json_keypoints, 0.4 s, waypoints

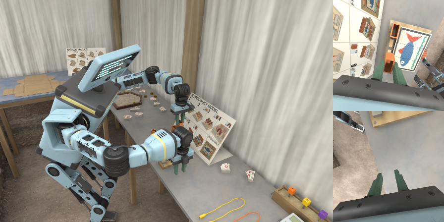R 589 -256 954, 0 0 -100, 82 57 0, 33. L 573 64 1037, 0 0 -100, -83 -56 0, 23. Base. Camera 568 -1082 1738, -6 87 -48, 100 9 4
{"right": {"points": [589.9, -255.6, 1073.6, 567.5, -270.7, 953.7, 611.4, -240.6, 953.5]}, "left": {"points": [572.3, 63.9, 1156.9, 554.9, 51.5, 1036.8, 590.6, 75.8, 1036.9]}, "base": [0.0, 0.0, 0.000]}

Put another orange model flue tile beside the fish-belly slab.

{"right": {"points": [588.1, -254.6, 1074.0, 567.3, -269.8, 953.8, 611.2, -239.7, 954.2]}, "left": {"points": [572.2, 60.1, 1153.3, 558.2, 49.5, 1033.2, 588.2, 69.9, 1033.4]}, "base": [0.3, -0.4, 0.000]}
